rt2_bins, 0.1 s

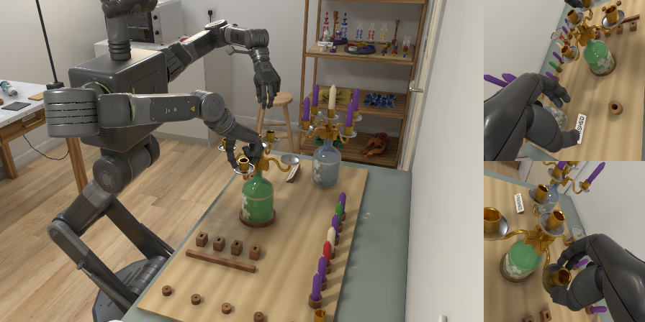R 443 -112 1026, 0 5 -100, 64 77 3, 36, tips 15 21 125, 24 72 126, 6 72 125, -10 40 66, -21 39 59. L 377 258 1057, 0 0 -100, -64 77 0, 45, tips 15 -16 124, 24 -76 125, 6 -77 125, -10 -40 66, -22 -39 59. Base. Camera 805 -1046 1571, -32 82 -48, 93 36 -2

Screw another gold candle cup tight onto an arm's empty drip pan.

0 127 128 128 128 127 157 158 128 128 128 128 128 128 128 128 128 128 128 128 128 128 128 128 128 128 128 128 128 136 128 128 128 128 128 128 128 128 128 128 128 128 128 128 128 128 128 128
